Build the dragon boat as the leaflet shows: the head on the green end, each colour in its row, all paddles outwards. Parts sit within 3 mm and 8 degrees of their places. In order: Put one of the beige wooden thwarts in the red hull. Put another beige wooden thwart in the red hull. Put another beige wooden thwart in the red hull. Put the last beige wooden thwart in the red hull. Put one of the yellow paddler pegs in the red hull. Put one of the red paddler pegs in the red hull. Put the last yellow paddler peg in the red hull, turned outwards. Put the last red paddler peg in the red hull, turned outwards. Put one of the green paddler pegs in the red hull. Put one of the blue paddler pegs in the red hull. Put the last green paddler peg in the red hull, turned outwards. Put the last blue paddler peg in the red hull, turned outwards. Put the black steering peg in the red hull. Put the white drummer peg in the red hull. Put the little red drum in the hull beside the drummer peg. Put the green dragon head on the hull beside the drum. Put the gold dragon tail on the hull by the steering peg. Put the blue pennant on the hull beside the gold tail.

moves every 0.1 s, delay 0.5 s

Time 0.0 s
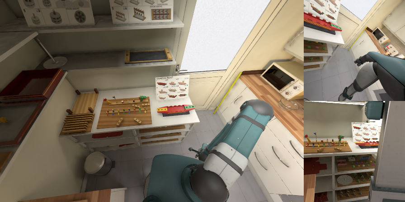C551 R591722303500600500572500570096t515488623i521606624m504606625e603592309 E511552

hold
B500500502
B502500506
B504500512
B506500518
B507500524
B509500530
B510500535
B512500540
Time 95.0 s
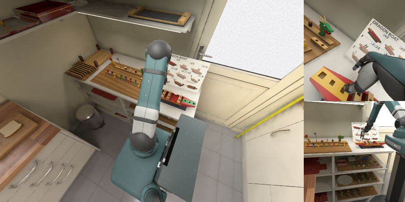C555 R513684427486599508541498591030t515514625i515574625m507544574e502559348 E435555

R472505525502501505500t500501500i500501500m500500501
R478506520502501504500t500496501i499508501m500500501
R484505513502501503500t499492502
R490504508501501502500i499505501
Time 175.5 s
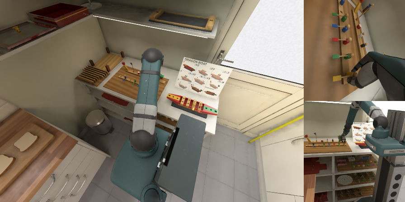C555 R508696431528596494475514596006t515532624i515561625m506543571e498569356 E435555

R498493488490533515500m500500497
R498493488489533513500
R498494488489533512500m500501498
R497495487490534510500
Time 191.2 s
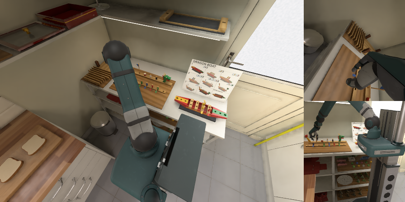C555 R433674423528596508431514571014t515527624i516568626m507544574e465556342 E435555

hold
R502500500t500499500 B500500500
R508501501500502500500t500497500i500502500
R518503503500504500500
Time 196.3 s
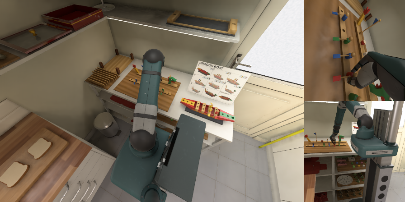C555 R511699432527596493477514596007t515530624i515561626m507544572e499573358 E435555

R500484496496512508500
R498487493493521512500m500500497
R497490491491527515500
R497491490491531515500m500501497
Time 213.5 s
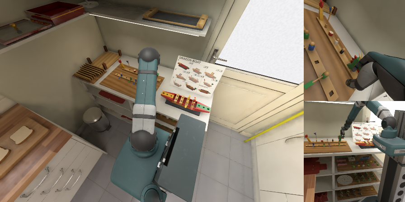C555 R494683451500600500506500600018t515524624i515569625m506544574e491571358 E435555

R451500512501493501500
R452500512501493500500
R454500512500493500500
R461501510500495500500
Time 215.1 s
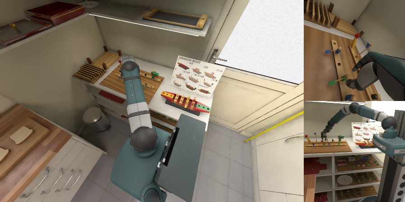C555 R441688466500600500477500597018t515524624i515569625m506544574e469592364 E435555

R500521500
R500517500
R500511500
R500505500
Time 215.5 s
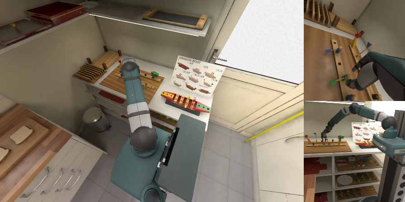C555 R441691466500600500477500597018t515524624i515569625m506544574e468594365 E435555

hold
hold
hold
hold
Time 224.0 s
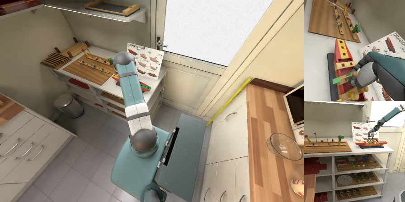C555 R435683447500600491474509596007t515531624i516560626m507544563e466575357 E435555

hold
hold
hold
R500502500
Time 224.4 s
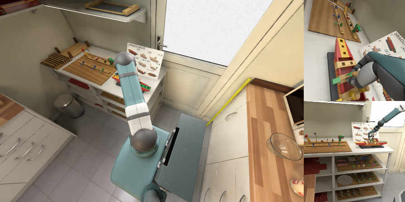C555 R435685446501600491474509596007t515531624i516560626m507544563e466576358 E435555

R500504500
R500504500
R500503500
R500502500
hold
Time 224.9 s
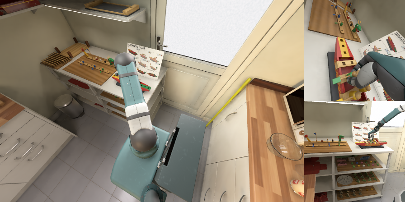C555 R435686447501600491474509596007t515531624i516560626m507544563e466577358 E435555

hold
Rt501504499i500497499
Rt500499500i500499500
Rt500498500i500502500
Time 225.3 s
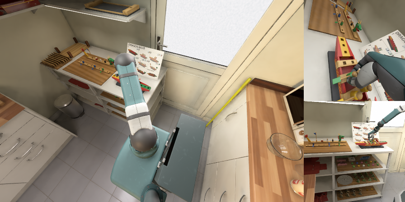C555 R435687447501600491474509596007t515531624i516560626m507544563e466578358 E435555

Rt500496500i500504500
Rt500496500i500505500
Rt500498500i500505500m500500501
Rm500500504
Rm500499504
R500496500m500500505
R500489501m500500503
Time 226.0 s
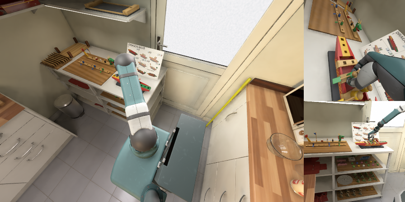C555 R435687447501600491474509596013t515527624i516564626m507544563e466578358 E435555

R500477502
R500465504m500500502
R500459506m500500502
R501461508501500500500m500500502
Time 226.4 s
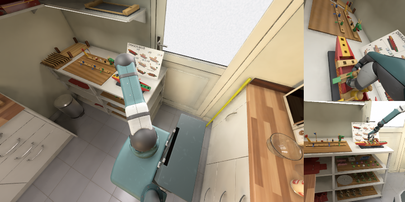C555 R435687447501600491474509596015t515526624i516567626m507544567e466577358 E435555

R502469514502500500500m500500502
R502480521503500500500m500500502
R502494524503500500500m500500502
R503507524503500500500m500500502
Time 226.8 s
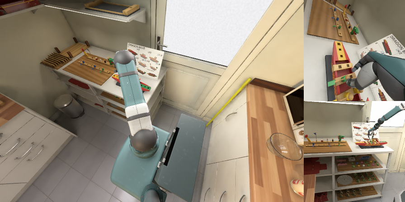C555 R435673448501600492474508596015t515526624i516567626m507544570e467571355 E435555

R503519521503500500500
R502531517503500500500
R501535511
R501531507502501501500
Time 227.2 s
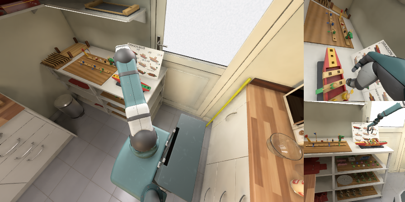C555 R436664457501600495474505597015t515526624i516567626m507544572e468572356 E435555

R501522503
R501514501501500500500
R500508500
hold
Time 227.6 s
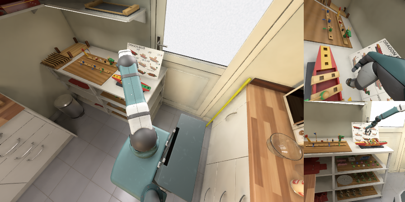C555 R437676464501600498474502597015t515526624i516567626m507544574e467584361 E435555

hold
R500500500
hold
B501500500
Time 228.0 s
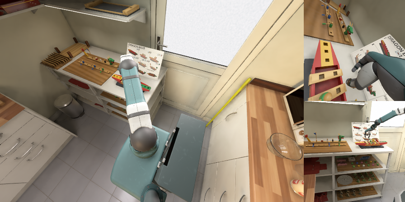C555 R437683465500600499475501597015t515526624i516567626m507544574e467589363 E435555

B505500500
B512500500
B520500500
B526500500
B532500500
B538500500
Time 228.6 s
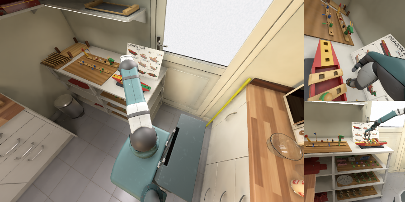C555 R437683465500600500475500597015t515526624i516567626m507544574e467589363 E435555

B544500500
B548500500
B553500500
B558500499
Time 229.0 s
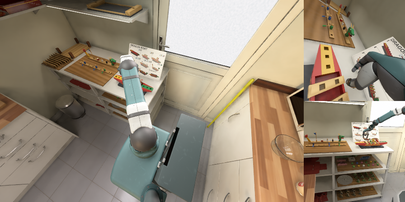C555 R437683465500600500475500597015t515526624i516567626m507544574e465589364 E435555

B562500499
B566500500
B568500500
B570500500
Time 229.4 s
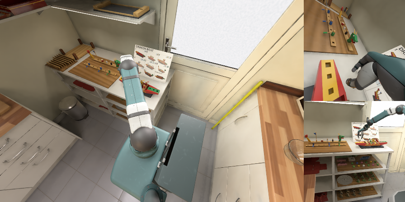C555 R437683465500600500475500597015t515526624i516567626m507544574e464589364 E435555

B571500500
B572500500
B573500500
B573500500
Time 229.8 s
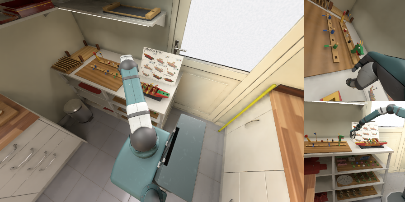C555 R437683465500600500475500597015t515526624i516567626m507544574e464589364 E435555

B572500499
B571500499
B568500500
B565500500
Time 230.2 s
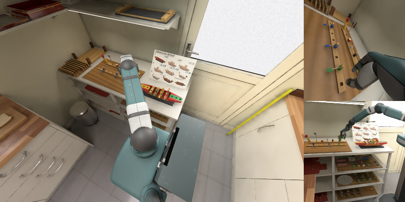C555 R437683465500600500475500597015t515526624i516567626m507544574e463589365 E435555

B562500500
B558500500
B554500500
B549500500
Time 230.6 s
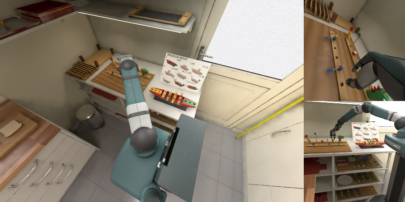C555 R437683465500600500475501597015t515526624i516567626m507544574e464589364 E435555

B544500500
B538500500
B533500499
B526500499
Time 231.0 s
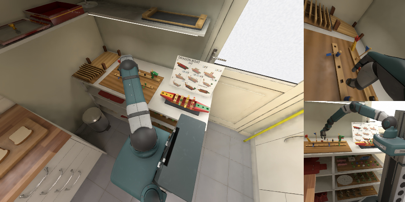C555 R437683465500600500475501597015t515526624i516567626m507544574e465589364 E435555

B520500500
B513500500
B507500500
hold
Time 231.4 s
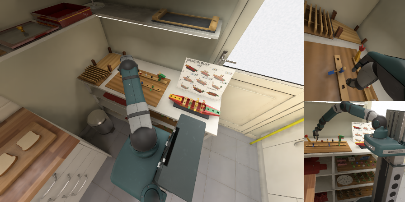C555 R437683465500600500475501597015t515526624i516567626m507544574e466589363 E435555

hold
hold
hold
R502506501t500498500i500502500
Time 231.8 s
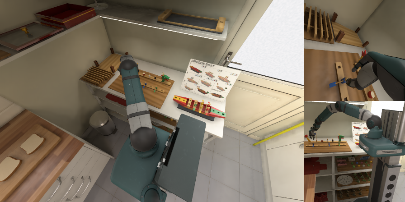C555 R437683465501600500475501597015t515526624i516567626m507544574e467589363 E435555

R505514501
R507523502500501500500t500498500
R507528502
R505526501500501500500
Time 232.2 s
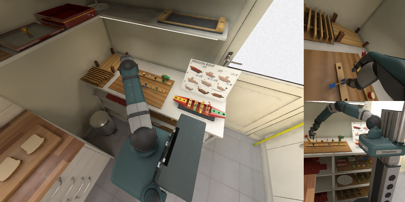C555 R437683465500600500475500597015t515526624i516567626m507544574e467589363 E435555

R503521501
R501514500
R501509500
R500505500
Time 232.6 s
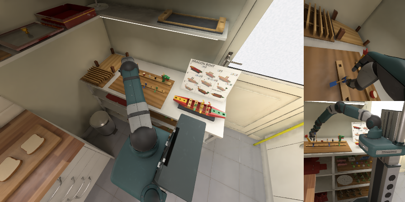C555 R439690466501600499476501597017t515524624i516569626m507544574e468595365 E435555

hold
hold
hold
hold
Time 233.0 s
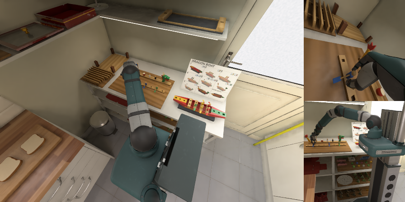C555 R440698466501600499476501597018t515524624i516569626m507544574e468600366 E435555

Rt500505500i500494500
hold
Rt500505500i500494500
Rt500504500i500494500
Rt500504500i500494500
Rt500504500i500499499
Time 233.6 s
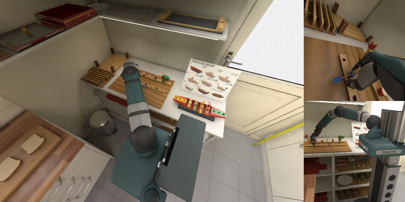C555 R440699466501600500476501597018t515524624i516569626m507544574e468601366 E435555

R500500500t499500500i501496499
Rt500503499i501492498
R500499500t501507498i502488497m500500497
R500495499
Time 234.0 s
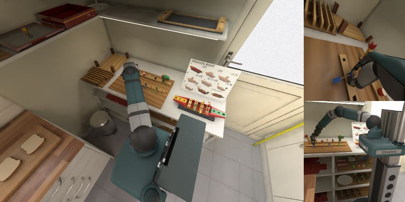C555 R440699466501600500476500597008t515530624i515562626m507544574e468601366 E435555

R500489499m500500497
R500483499m500500497
R500480496t501508498i501491497m500500497
R499476486m500500497
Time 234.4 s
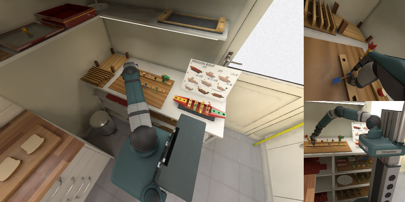C555 R440699466501600500476501597007t515531624i516560626m507544573e468601366 E435555

R498472475500499500500
R498472465t501508498m500500497
R498474460500498500500
R498477461500498500500m500500497
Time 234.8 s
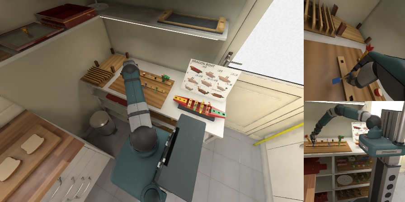C555 R440693465500600500476500597007t515531624i516560626m507544569e468595365 E435555

R498480463499498500500
R498484469499498500500
R498488477m500501498
R498492485499499500500
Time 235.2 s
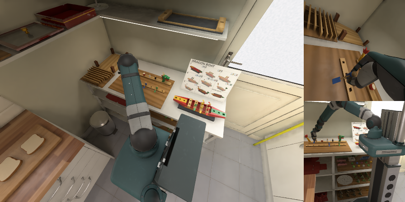C555 R440682452500600501474499597007t515530624i516560626m507544566e468575357 E435555

R499495490499499499500
hold
hold
hold
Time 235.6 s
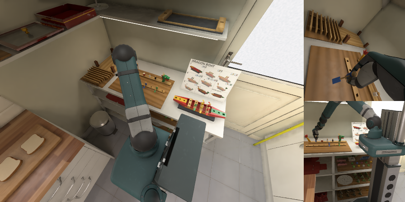C555 R439674439500600501472499596007t515530624i516560626m507544563e469562349 E435555

hold
R500499499 B497500500
R500499499500500500500 B491500500
B483500500
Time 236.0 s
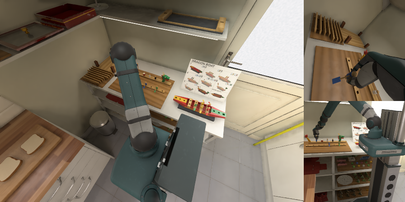C555 R439673436500600500471500596007t515530624i516560626m507545562e469560348 E435555

R501499500 B476500500
B470500499
B464500499
B458500499
B452500500
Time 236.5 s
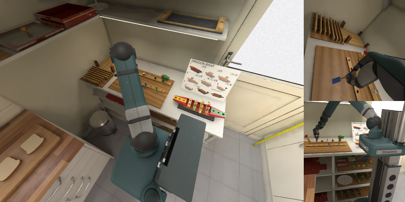C555 R439673436501600500471500596007t516530624i516560626m507545562e470560347 E435555

B447500500
B443500499
B439500499
B435500499
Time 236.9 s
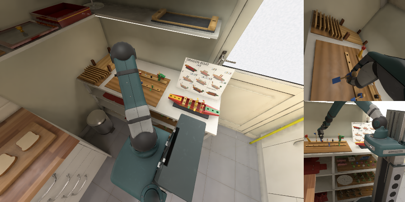C555 R439673436500600500471500596007t516530624i516560626m507545562e471560346 E435555

Ri501492498 B432500499
B430500499
B428500499
B428500499
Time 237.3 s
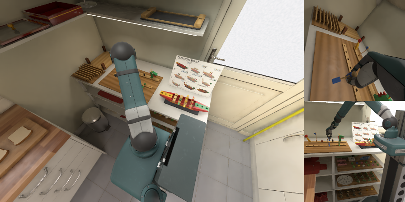C555 R439673436500600500471500596007t515530624i516560626m507545562e472560346 E435555

B427500499
B428500499
B429500499
B431500499
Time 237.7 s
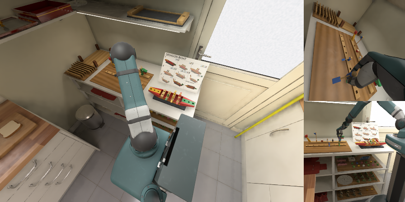C555 R439673436500600500471500596007t516531624i516560626m507545562e472560346 E435555

B434500499
B436500499
B441500500
B445500500
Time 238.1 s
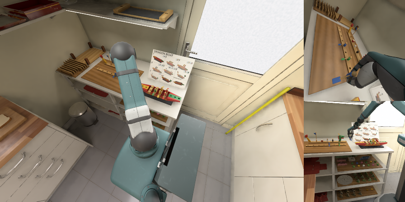C555 R439673436500600500471500596007t516531624i516560626m507545562e472560346 E435555

B450500499
B455500499
B461500499
B467500500
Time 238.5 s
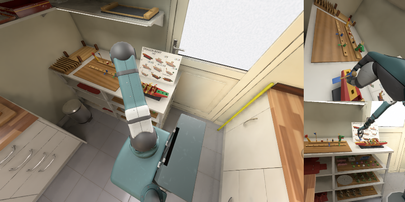C555 R439673436500600500471500596007t516531624i516560626m507545562e471560346 E435555

B473500500
B480500500
B487500500
B493500500
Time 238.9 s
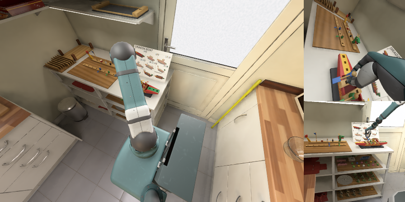C555 R438673436500600500471500596007t516531624i516560626m507545562e470560347 E435555

Rt502509497
hold
hold
Rt500507498
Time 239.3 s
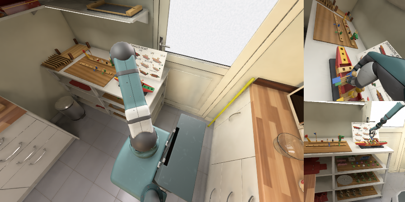C555 R438673436500600500471500596007t516531624i516560626m507545562e469560348 E435555

hold
hold
R497501505499500500500
R492503510498500500500
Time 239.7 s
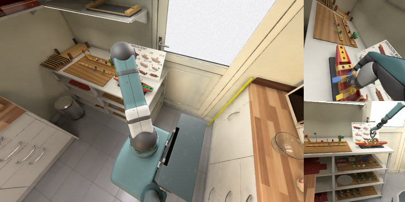C555 R439673436500600500471500596006t517531624i516560626m507545562e469560348 E435555

R487506518496500500500
R483508524494500499500
R483510523494500499500
R486511518496500500500
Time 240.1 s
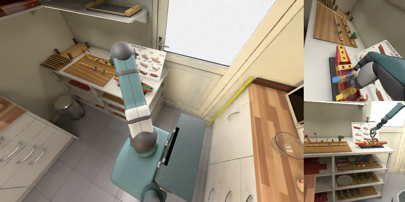C555 R439673436500600500471500596007t516531624i516560626m507545562e468560348 E435555

R491512511498500500500
R496513505
R499512501
R500508500
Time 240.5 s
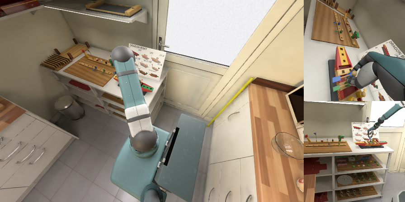C555 R433676444501600493471507595007t516531624i516560626m507545562e465571354 E435555

R500504500
hold
hold
hold
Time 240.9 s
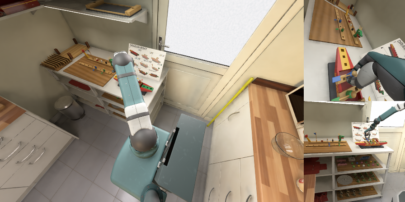C555 R430681448502599489471511595007t516531624i516560626m507545562e464578357 E435555

hold
hold
hold
R500500499502499500500
R500501498504498500500
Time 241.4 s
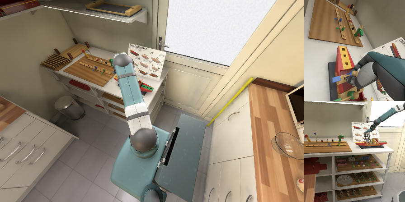C555 R430683448502599490471510595007t516531624i516560626m507545562e463578358 E435555

R501501498505497500500
R501502498505497499500
R500505498t499508498
R499508499501499500500
R500506500
hold
